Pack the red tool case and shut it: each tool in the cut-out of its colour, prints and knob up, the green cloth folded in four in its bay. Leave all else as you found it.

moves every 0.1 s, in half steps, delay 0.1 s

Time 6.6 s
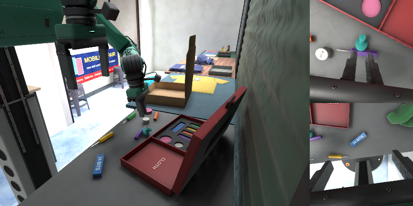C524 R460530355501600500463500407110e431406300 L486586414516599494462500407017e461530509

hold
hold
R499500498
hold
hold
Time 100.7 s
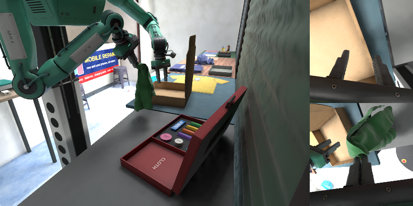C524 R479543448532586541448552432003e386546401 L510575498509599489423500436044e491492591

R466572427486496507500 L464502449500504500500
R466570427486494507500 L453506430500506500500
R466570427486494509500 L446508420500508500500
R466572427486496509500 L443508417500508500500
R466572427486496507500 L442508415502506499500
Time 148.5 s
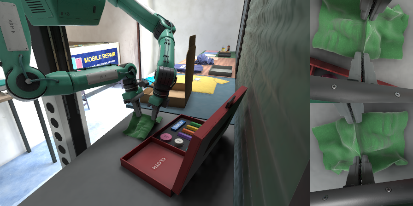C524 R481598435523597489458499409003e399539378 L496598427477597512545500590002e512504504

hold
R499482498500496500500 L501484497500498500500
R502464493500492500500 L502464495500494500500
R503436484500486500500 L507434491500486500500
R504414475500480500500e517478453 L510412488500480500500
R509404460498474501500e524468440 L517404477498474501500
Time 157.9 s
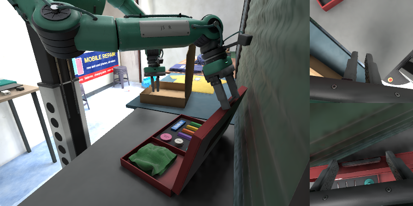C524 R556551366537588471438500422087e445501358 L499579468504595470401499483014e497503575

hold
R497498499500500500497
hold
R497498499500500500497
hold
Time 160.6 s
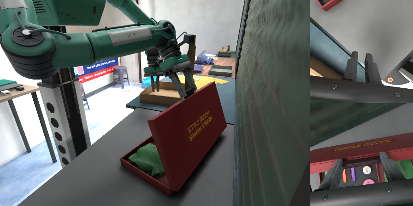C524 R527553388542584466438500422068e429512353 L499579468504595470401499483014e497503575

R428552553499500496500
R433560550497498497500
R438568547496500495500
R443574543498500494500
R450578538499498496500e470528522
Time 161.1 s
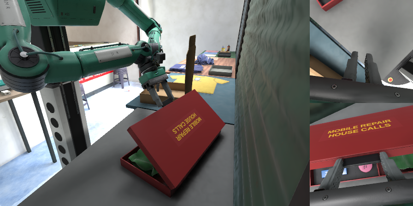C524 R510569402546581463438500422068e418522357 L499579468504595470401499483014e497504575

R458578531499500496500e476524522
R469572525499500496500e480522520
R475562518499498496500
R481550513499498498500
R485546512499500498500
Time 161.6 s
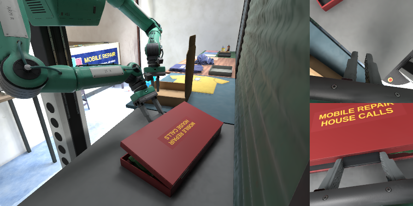C524 R501589409549578461438500422068e411529363 L499579468504595470401499483014e497504575

R490538508
R492530507
R494526507500500500500
R494528507e503502507
R495524504
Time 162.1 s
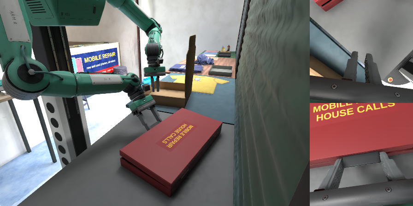C524 R500598410550576460438500422068e409532368 L499579468504595470401499483014e497504575

R495524504
R495524504
R497522503
R497518503503498501500
hold
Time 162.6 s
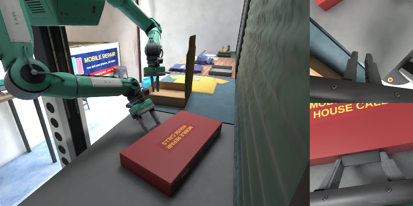C524 R499602410551576459438500422068e409533370 L499579468504595470401499483014e497504575

hold
L500498500
hold
R498506501
R498502501
R498498501
R499494503
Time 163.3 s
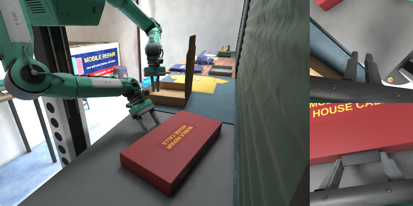C524 R499603411551576460438500422068e409533370 L499579468504595470401499483014e497504575

hold
hold
R499494503500498500518
hold
hold
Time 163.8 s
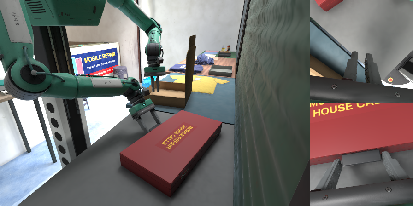C524 R499603411550577460438500422085e409533369 L499579468504595470401499483014e497503575

R499496496
R494488500
R484478508
R469460520503500503500e494496489
R458442531507500506500e493496486
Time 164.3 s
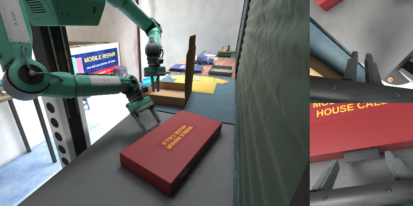C524 R497599413550577461438500421086e408533369 L499579468504595470401499483014e497503575

R451434535512500515500e493496488
R446434537517500523500e495498491
R444432540519500529500e498498494
R444434540521500528500e502500499
R449440536521500526500
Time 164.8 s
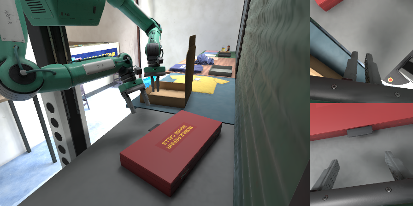C524 R484581423535590473439500421086e405532366 L499579468504595470401499483014e497504575

R457448529515500524500
R470464522511500517500
R480478514508500510500
hold
R496496500
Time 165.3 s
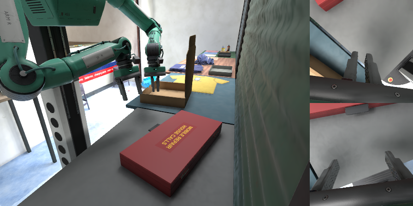C524 R476571430521597485439501421086e406533367 L499579468504595470401499483014e497504575

hold
hold
hold
hold
hold
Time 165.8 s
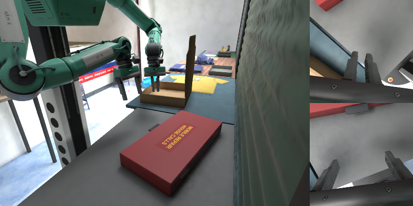C524 R476571430521597484439500421086e406533367 L499579468504595470401499483014e497504575

hold
hold
hold
hold
hold
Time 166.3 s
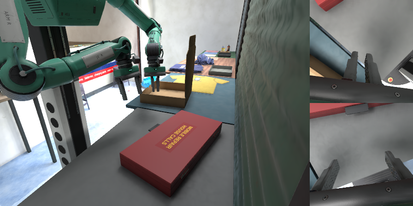C524 R476571430521597484439500421086e406533367 L499579468504595470401499483014e497504575

done
